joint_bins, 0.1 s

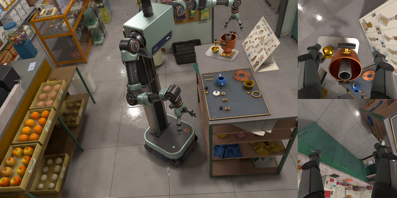R joints 14 27 110 28 -104 -81, 520 -348 1143, 29 0 -96, 0 100 0, 126, tips 0 -75 146, 12 74 147, -12 74 147. L joints -3 73 42 80 -76 135, 281 791 1084, -1 0 -100, 100 5 -1, 126, tips 0 74 146, 12 -73 147, -12 -73 147. Torso joints 945. Base. Camera 1055 -1036 2268, -54 46 -70, 77 61 -19

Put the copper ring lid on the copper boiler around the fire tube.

128 128 128 128 128 128 255 128 128 128 128 128 128 128 128 128 136 126 132 119 121 132 216 128 127 128 128 128 128 128 128 128 128 128 128 128
